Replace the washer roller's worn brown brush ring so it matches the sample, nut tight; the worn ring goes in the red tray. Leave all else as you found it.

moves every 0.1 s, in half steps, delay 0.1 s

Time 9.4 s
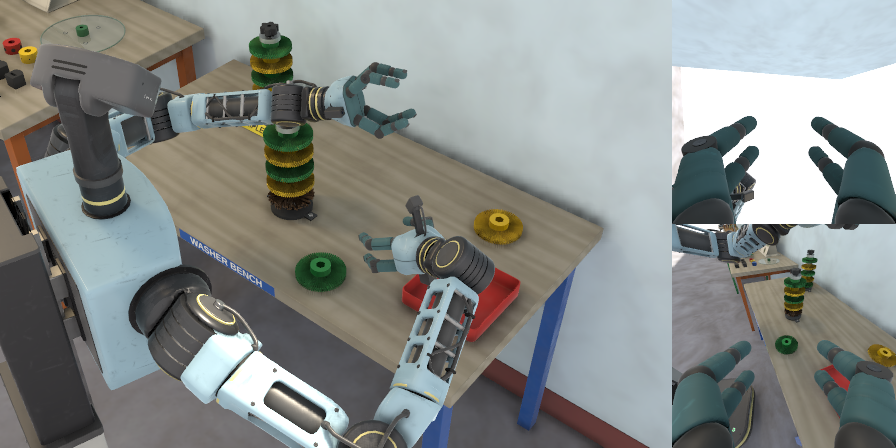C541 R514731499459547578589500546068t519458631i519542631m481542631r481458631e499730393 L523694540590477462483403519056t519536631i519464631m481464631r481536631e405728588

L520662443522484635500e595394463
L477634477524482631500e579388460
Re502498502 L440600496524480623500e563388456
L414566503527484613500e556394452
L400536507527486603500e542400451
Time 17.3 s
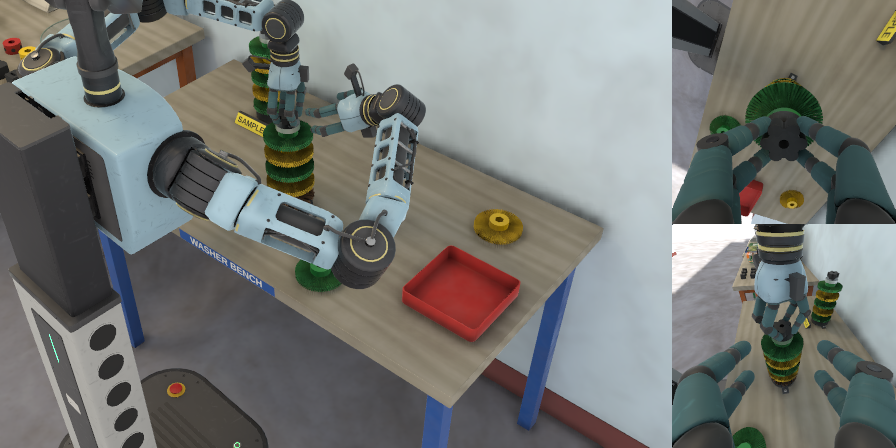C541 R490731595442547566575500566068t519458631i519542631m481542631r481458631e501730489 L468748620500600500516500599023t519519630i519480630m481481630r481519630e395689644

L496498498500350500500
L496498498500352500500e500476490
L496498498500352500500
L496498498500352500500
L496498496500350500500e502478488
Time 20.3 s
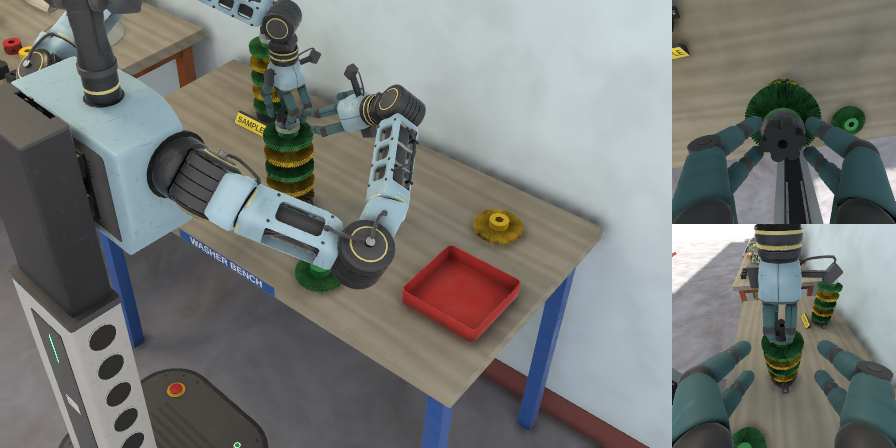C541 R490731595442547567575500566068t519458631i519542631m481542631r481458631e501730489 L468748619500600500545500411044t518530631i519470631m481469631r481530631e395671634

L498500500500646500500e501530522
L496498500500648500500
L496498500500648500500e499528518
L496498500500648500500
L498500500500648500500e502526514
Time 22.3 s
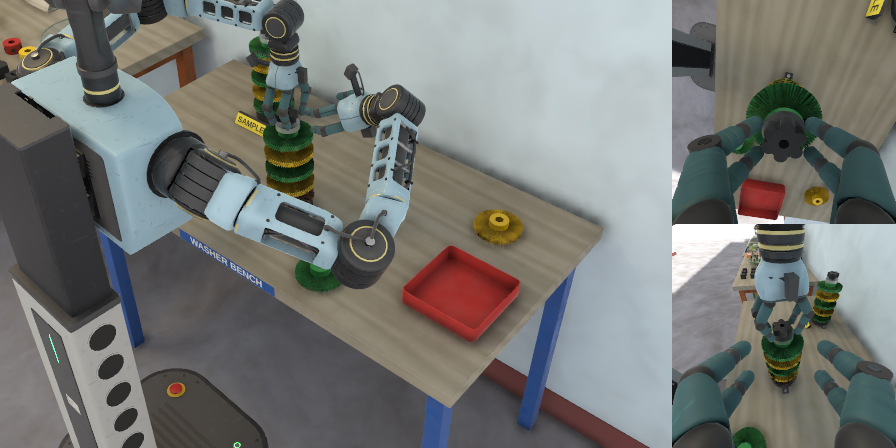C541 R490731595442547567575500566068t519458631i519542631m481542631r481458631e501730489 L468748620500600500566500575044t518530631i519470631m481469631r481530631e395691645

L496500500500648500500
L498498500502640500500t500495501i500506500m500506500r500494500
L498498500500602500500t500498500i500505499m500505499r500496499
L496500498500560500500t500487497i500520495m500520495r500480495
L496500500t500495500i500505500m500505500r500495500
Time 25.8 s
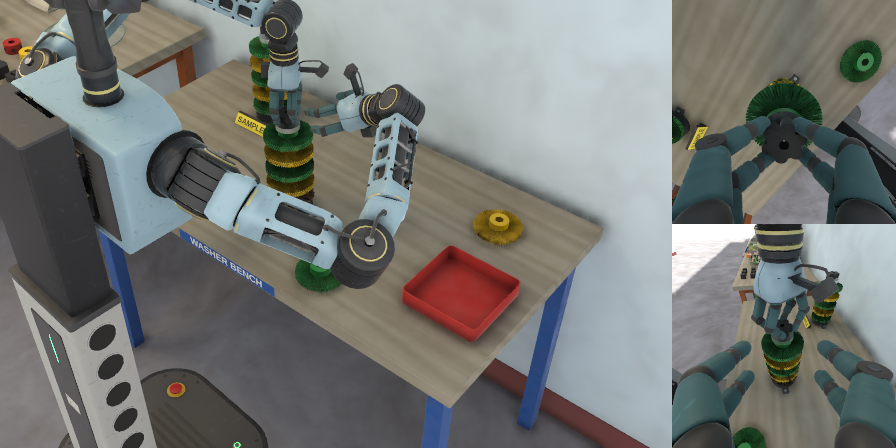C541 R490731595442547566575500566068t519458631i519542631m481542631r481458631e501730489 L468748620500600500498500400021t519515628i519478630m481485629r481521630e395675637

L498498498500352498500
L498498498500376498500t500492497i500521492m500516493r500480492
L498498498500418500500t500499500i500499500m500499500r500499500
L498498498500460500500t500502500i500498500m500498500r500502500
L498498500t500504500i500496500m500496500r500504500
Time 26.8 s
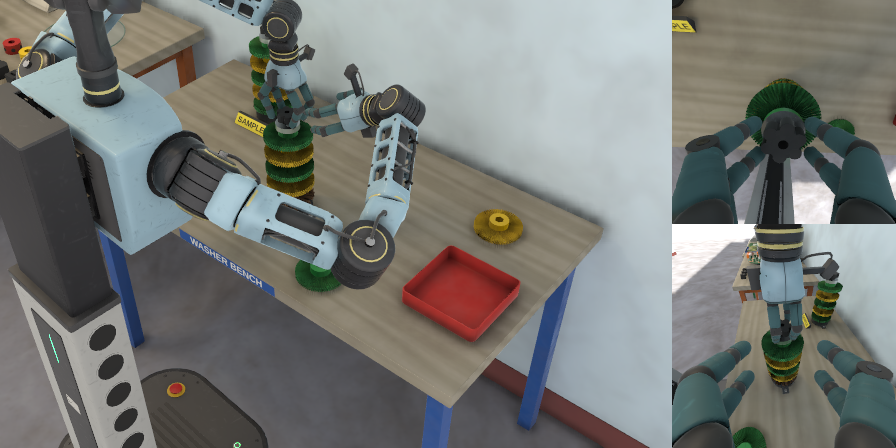C541 R490731595442547567575500566068t519458631i519542631m481542631r481458631e501730489 L468748619500600500578500437046t519531630i519469631m481470630r481531631e395669632

L498500500500548500500i500501500r500499500e502508504
L498498500500596500500
L496498500500630500500m500501500e499526524
L496500502500644500500
L496500500500648500500e499530522
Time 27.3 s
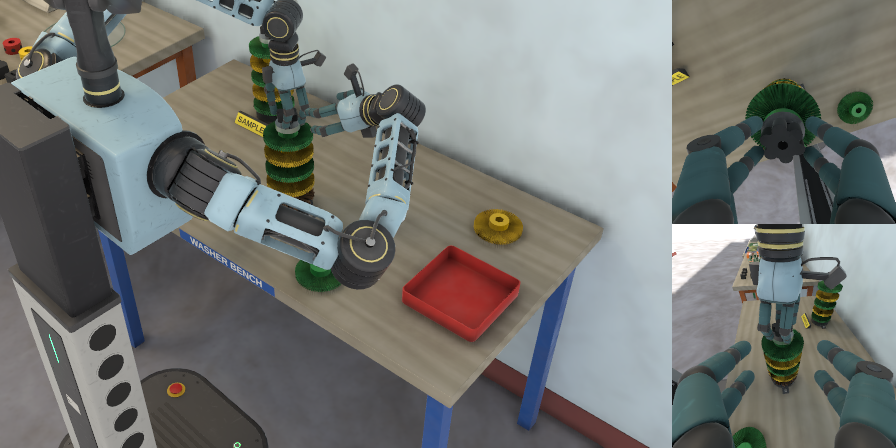C541 R490731595442547567575500566068t519458631i519542631m481542631r481458631e501730489 L468748620500600500535500406044t519530631i519470631m481470631r481530631e395672634

L496500500500648500500
L496498500500648500500e499528518
L498500500500648500500
L498500500500648500500e502526516
L498500500500648500500
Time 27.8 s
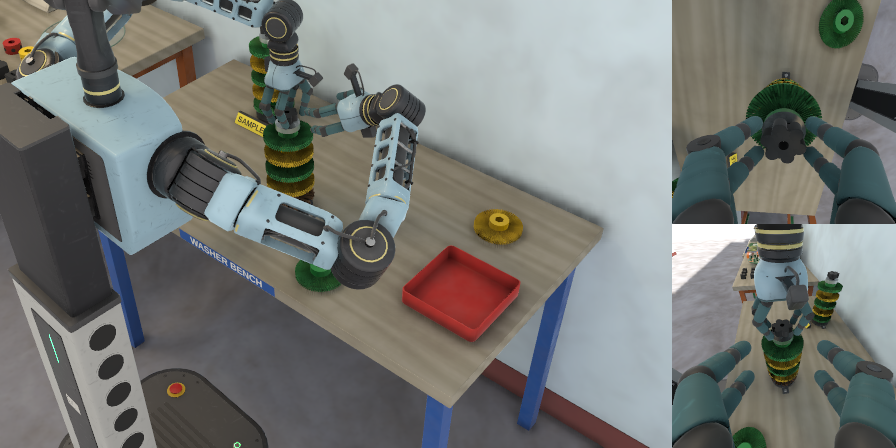C541 R490731595442547567575500566068t519458631i519542631m481542631r481458631e501730489 L468748619500600500425500433044t519530631i519470631m481470631r481530631e395679640

L496498500500648500500e502524512
L496498500500648500500
L496498500500648500500e500522510
L498500500500648500500
L498500500500646500500e504520506
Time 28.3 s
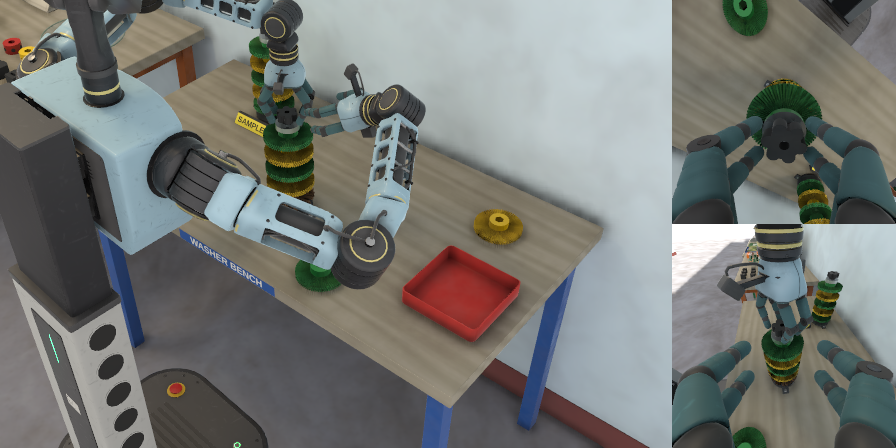C541 R490731595442547567575500566068t519458631i519542631m481542631r481458631e501730489 L468748619500600500403500525044t519530631i519470631m481470631r481530631e395683642

L498500500500646500500
L496498500500648500500
L496500500500648500500e504520506
L496500500500648500500
L498500500500648500500e504514502
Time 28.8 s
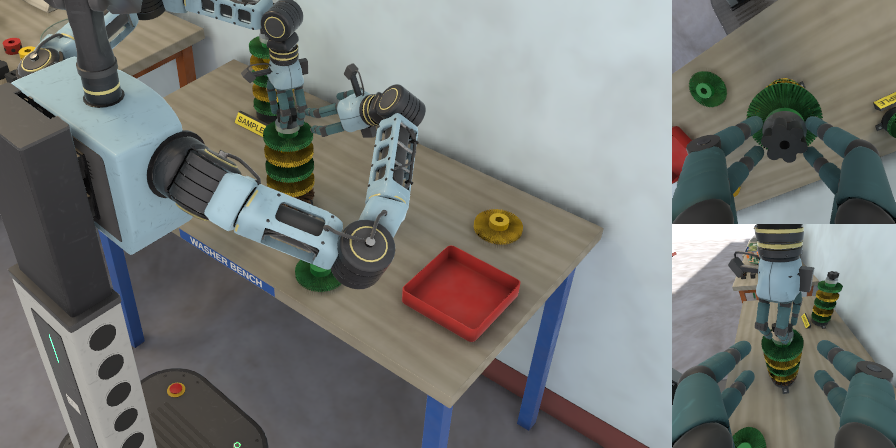C541 R490731595442547567575500566068t519458631i519542631m481542631r481458631e501730489 L468748619500600500476500597044t519530631i519470631m481470631r481530631e395688644

L498498500500648500500
L496498500502648500500
L496498500502648500500e502514502
L496500500500648500500
L498500500500648500500e502514502
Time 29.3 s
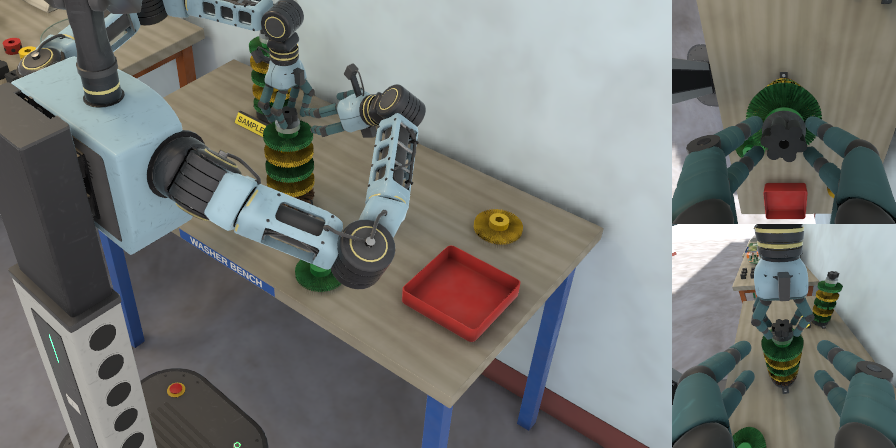C541 R490731595442547567575500566068t519458631i519542631m481542631r481458631e501730489 L468748620500600500575500566044t519530631i519470631m481470631r481530631e395691645

L498500500500640500500t500494500i500506500m500506500r500495500
L498498500500602498500t500497500i500504500m500505500r500496500
L496500500500560500500t500487497i500520495m500520495r500481495
Lt500495500i500505500m500505500r500496500
Lt500496500i500500501m500499500r500497501
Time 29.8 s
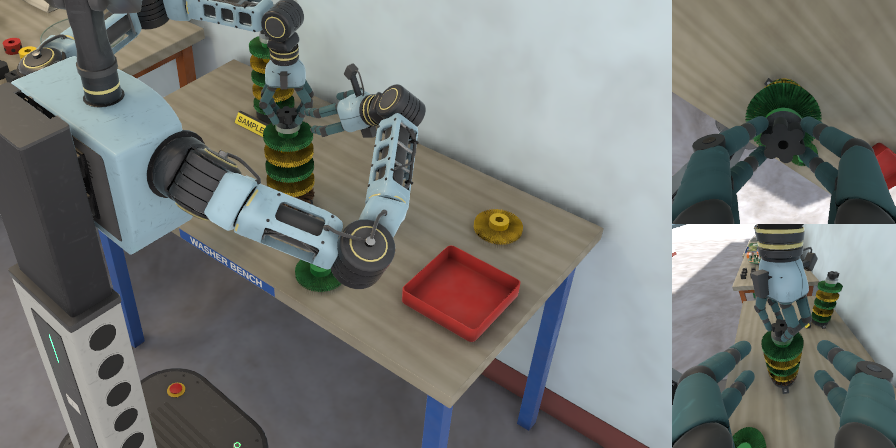C541 R490731595442547567575500566068t519458631i519542631m481542631r481458631e501730489 L468748620500600500600500493027t519523630i519480630m481477631r481519629e396694645

Lt500496500i500503500m500507499r500498501
Lt500484495i500523491m500526490r500478492
Lt500474488i500538478m500542477r500463479
Lt500471485i500539475m500544472r500464476
L498498500500474498500t499474487i500534480m500541476r500468481e500492498
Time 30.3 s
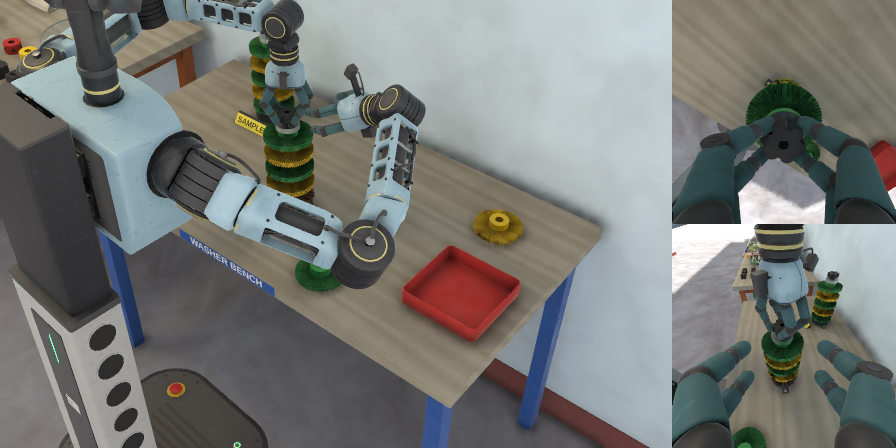C541 R490731595442547567575500566068t519458631i519542631m481542631r481458631e501730489 L468748619500600500600500493021t520521630i519484629m481478631r481515629e396694645

L498498500500428498500t499476488i500532481m500539478r500470482
L498496498500386498500t498478490i500529483m500538479r500473484e500484496
L498496498500360500500m500537480r500472484
L498496498500354500500t498479491i500528483e502484494
L498496498500352500500
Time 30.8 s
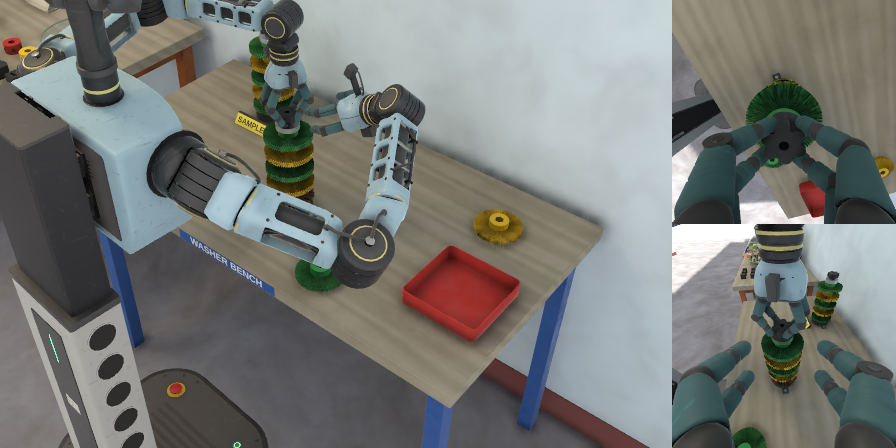C541 R490731595442547566575500566068t519458631i519542631m481542631r481458631e501730489 L468748620500600500584500554017t520519629i519486629m481478631r481514629e395692645

L498496498502352500500e498482494
L498496498500352500500i500527484m500536481r500473484
L498496498500352500500t498480491e498480494
L498496498500352500500m500535481
L498496498502352500500
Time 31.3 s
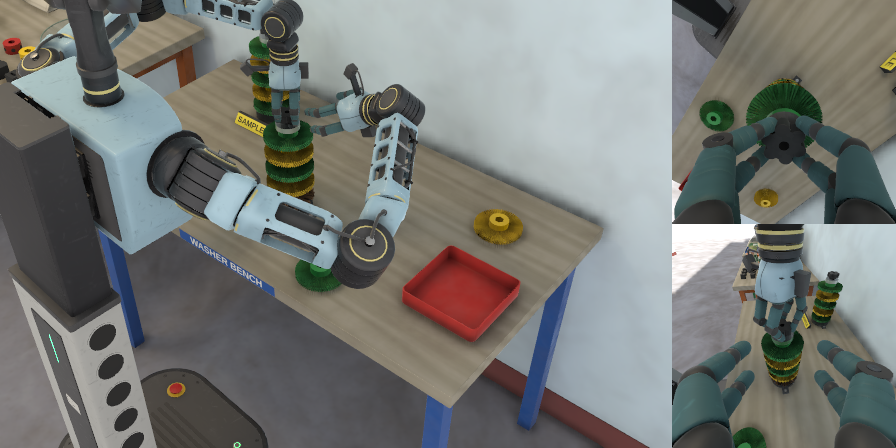C541 R490731596442547566575500566068t519458631i519542631m481542631r481458631e501730489 L468748620500600499492501600017t520520629i519486629m481478631r481514629e395689644

L498496498502352500500m500536481e500482492
L498496500500352500500t498479490i500528483
L498496500500350500500t498478490m500537480r500471483e502476488
L498496500500350500500
L498496500500352500500i500529482m500537479r500471482e502474486
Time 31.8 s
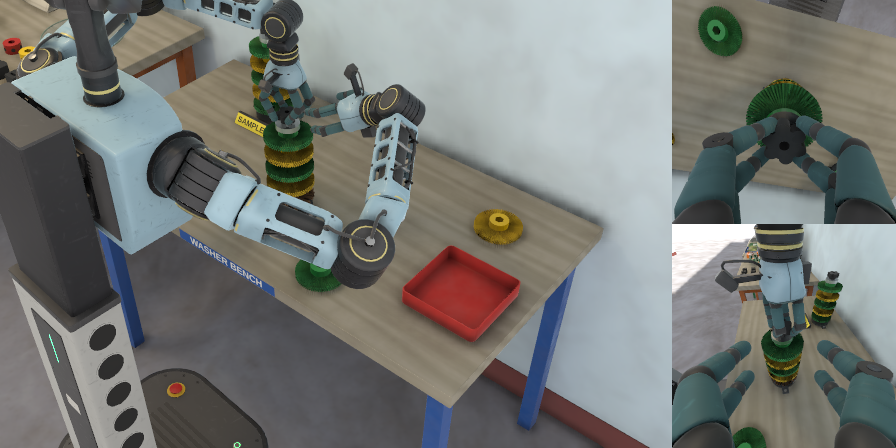C541 R490731595442547566575500566068t519458631i519542631m481542631r481458631e501730489 L468748620500600500408500539017t520520629i519487629m481479630r481514629e395685643

L498496498500352500500
L498496498500352500500
L498496498500352500500e502476484
L498496498500352500500
L498496498500352500500
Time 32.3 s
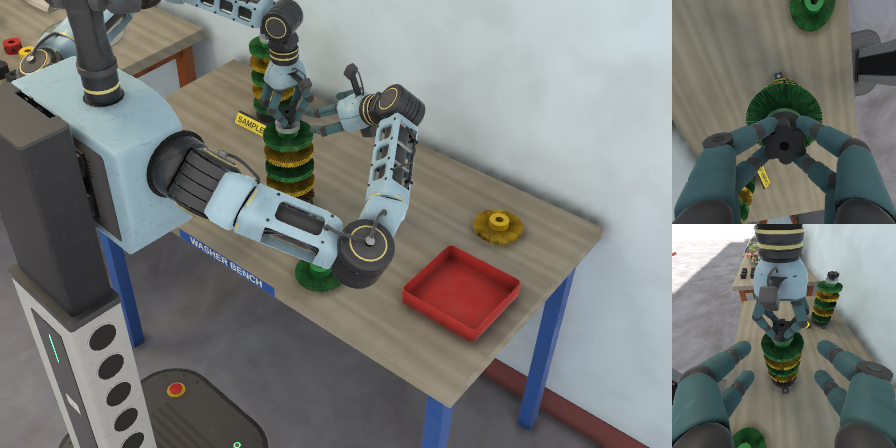C541 R490731596442547566575500566068t519458631i519542631m481542631r481458631e501730489 L468748620500600500430500429017t520520629i519487629m481479630r481514629e395678639

L498496498500352500500e501474482
L498496498500352498500
L498496498500352498500e503470476
L498496498500352500500
L498496498500352500500e505472472
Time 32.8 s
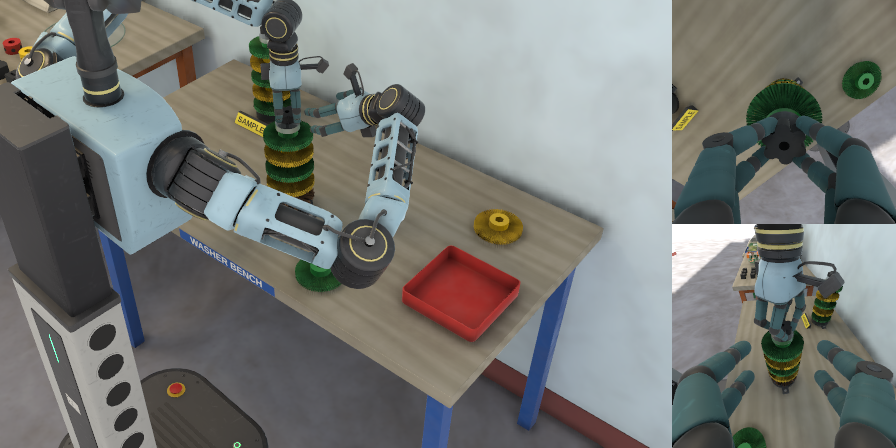C541 R490731595442547566575500566068t519458631i519542631m481542631r481458631e501730489 L468748620500600500519500402017t520520629i519487629m481479630r481514629e395674636

L498496498500376500500t499481492i500525486m500534483r500475486
L498496498500418498500t499492497i500510495m500519493r500490495
L498496498500460498500t499505501i500491501m500499499r500509501
Lt499510502i500484503m500492501r500516503
Lt499510502i500482503m500491501r500518503
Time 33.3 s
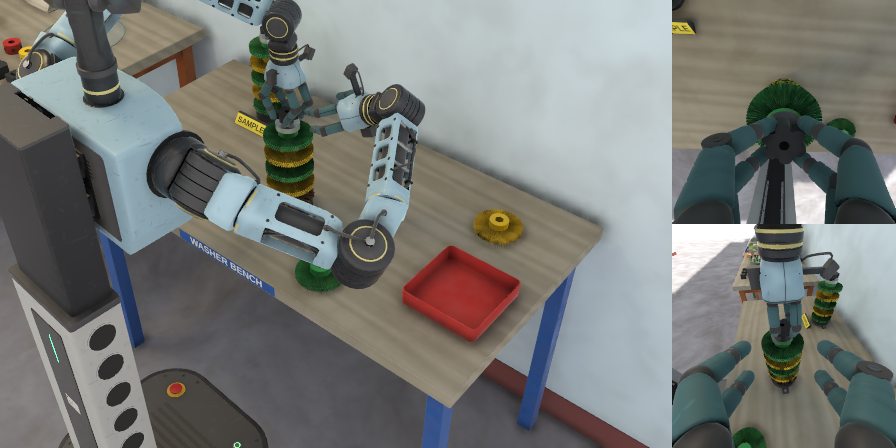C541 R490731595442547566575500566068t519458631i519542631m481542631r481458631e501730489 L468748620500600500577500437023t520523630i519484629m481476630r481516629e395669632

L498498500500500500500t499509501i500484502m500492501r500517502
Lt499503500i500490500m500496500r500508500
Lt499500500i500498500m500499500r500501500
L496500500t500498500i500502500m500501500r500497500
hold
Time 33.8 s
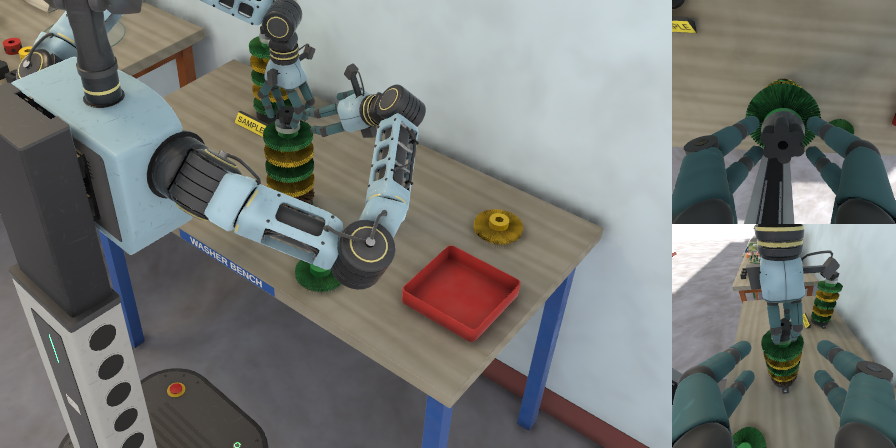C541 R490731595442547567575500566068t519458631i519542631m481542631r481458631e501730489 L468747620500600500578500437048t518531631i519467631m481469631r481533631e395669632

L496500498500526500500
L496498500500572500500e502514512
L496498500500616500500
L498498502500640500500
L498500500500646500500e501530522
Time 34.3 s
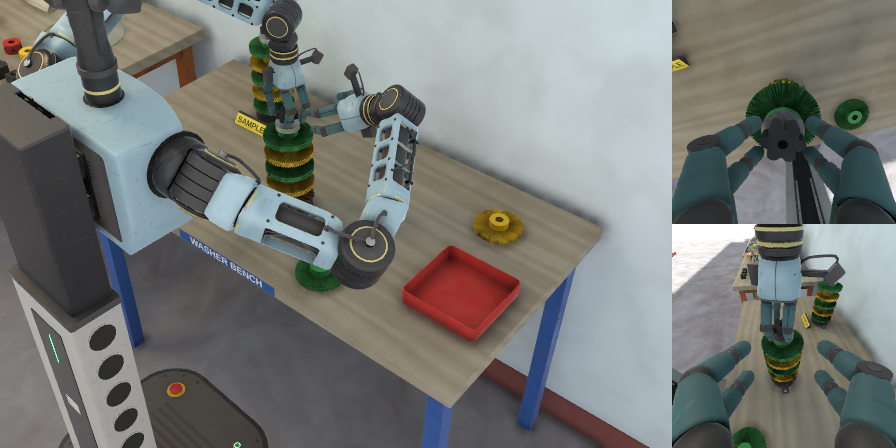C541 R490731595442547567575500566068t519458631i519542631m481542631r481458631e501730489 L468747619500600500544500410045t519530631i519469631m481470631r481530631e395671634

L498500502500646500500
L496500500500648500500
L496500500500648500500e501528518
L496498500500648500500
L498498500500648500500e502524512
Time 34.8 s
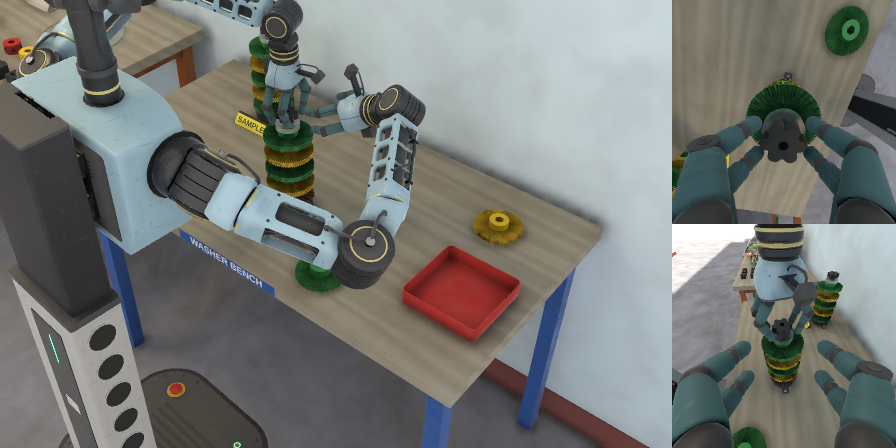C541 R490731595442547567575500566068t519458631i519542631m481542631r481458631e501730489 L468747619500600500433500425045t519530631i519469631m481470631r481530631e395678639

L498500500500648500500
L498500500500648500500e502524510
L496500500500648500500
L496498500500648500500
L496498500500648500500e502522508
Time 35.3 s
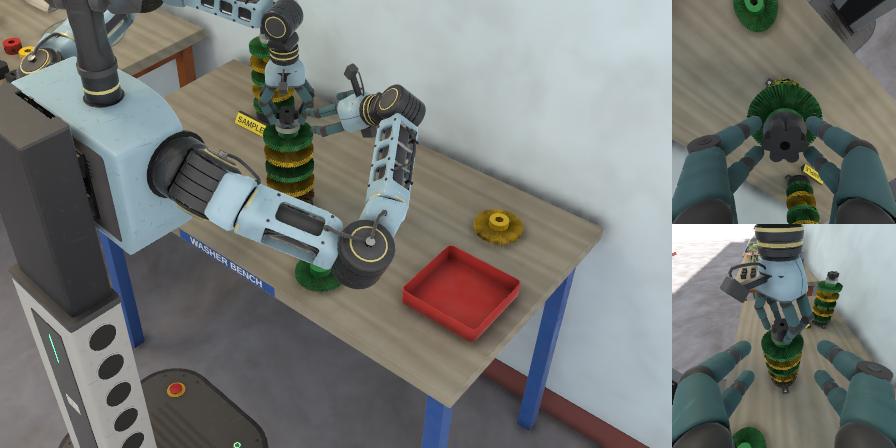C541 R490731595442547567575500566068t519458631i519542631m481542631r481458631e501730489 L468747619500600500401500514045t519530631i519469631m481470631r481530631e395682642

L496500500500646500500
L498500500500646500500e504516504
L498500500500648500500
L498498502500648500500
L496500500500648500500e504518504
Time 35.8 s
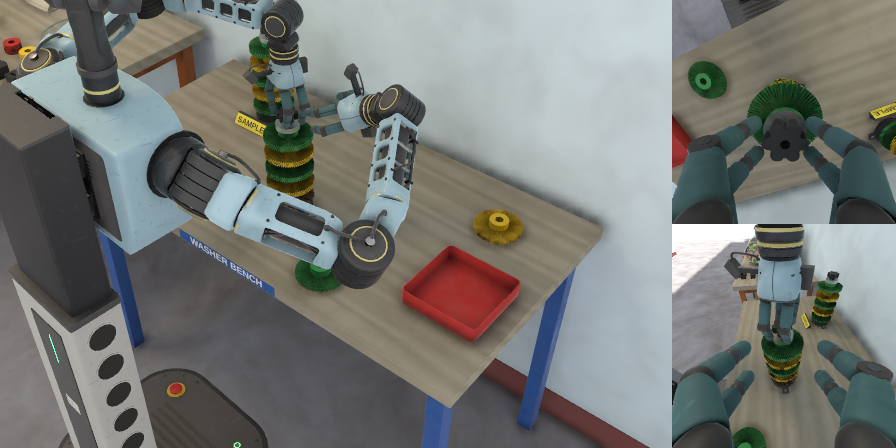C541 R490731595442547567575500566068t519458631i519542631m481542631r481458631e501730489 L468747619500600500465500594045t519530631i519469631m481470631r481530631e395687643

L496500500500648500500
L496500498500648500500
L496498500500648500500e502514502
L498498500500648498500
L498498500500648498500
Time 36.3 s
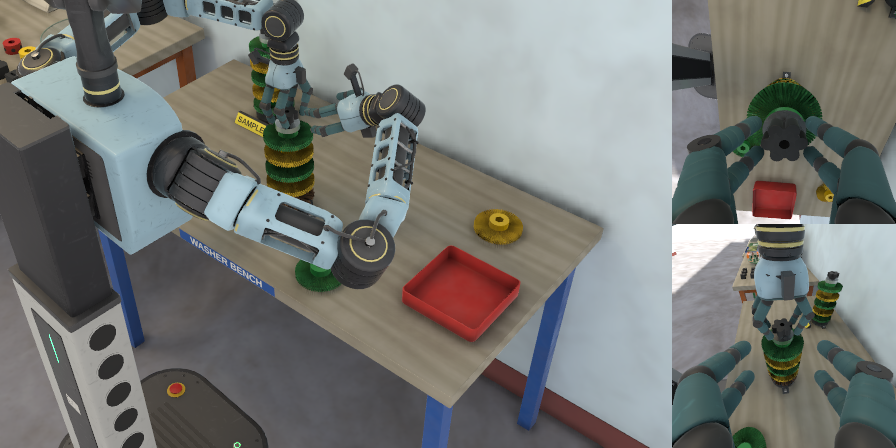C541 R490731595442547567575500566068t519458631i519542631m481542631r481458631e501730489 L468747619500600500567501574045t519530631i519469631m481470631r481530631e395691645

L498500500500648498500e502512502
L496500500502624500500t500489500i500512500m500511500r500489500
L496500500502580500500t500492498i500512497m500512497r500488497
L496498498500538500500t500496500i500504500m500504500r500496500
Lt500497500i500503500m500503500r500497500
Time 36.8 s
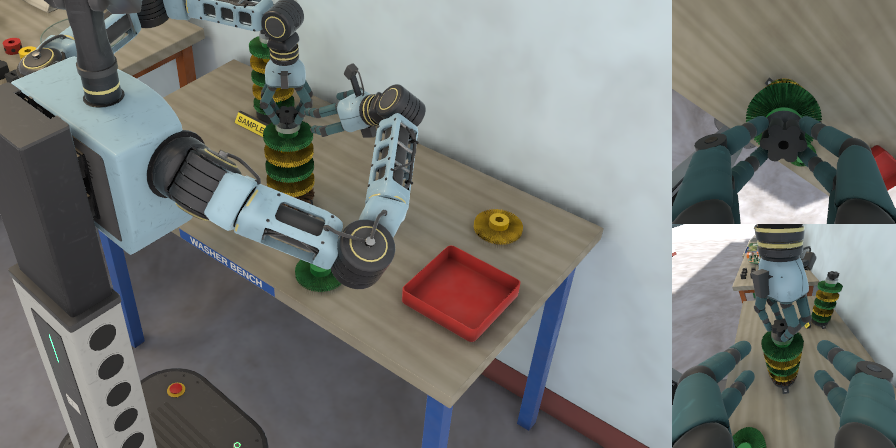C541 R490731595442547567575500566068t519458631i519542631m481542631r481458631e501730489 L468748619500600500600500496029t519523631i519478631m481478631r481522630e395693645

Lt500487496i500519494m500519494r500482494
Lt500475489i500536482m500536482r500465482
Lt500471485i500543473m500542474r500459474
Lt500474487i500540476m500538477r500463478
Lt499476489i500538478m500537479r500465480
Lt499477489i500537479m500535480r500466481
L496496502t499477490i500536480r500467482
Lt500478490m500534481r500468482
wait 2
